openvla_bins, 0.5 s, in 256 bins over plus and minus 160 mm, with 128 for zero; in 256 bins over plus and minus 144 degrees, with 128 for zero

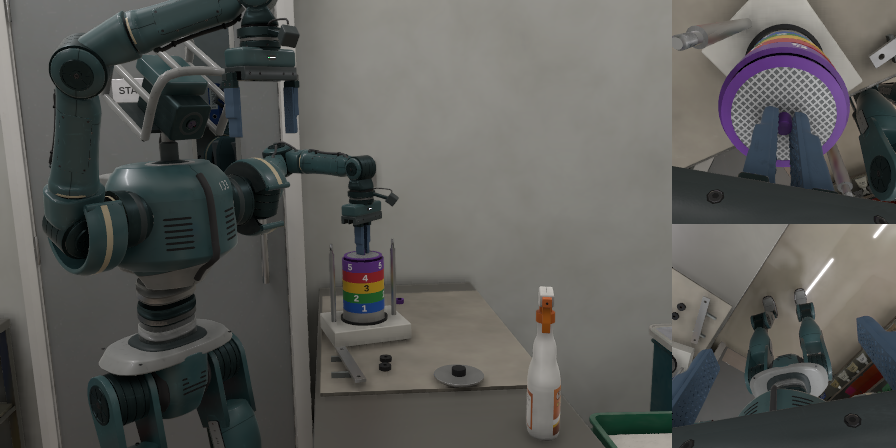R -113 -153 1013, 4 98 18, -65 16 -75, 110. L 69 65 1634, 3 98 18, -64 16 -76, 11. Base. Camera 601, -3 -98 -18

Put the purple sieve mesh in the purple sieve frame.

128 128 128 128 128 128 255 128 134 129 128 128 128 20 128 128 128
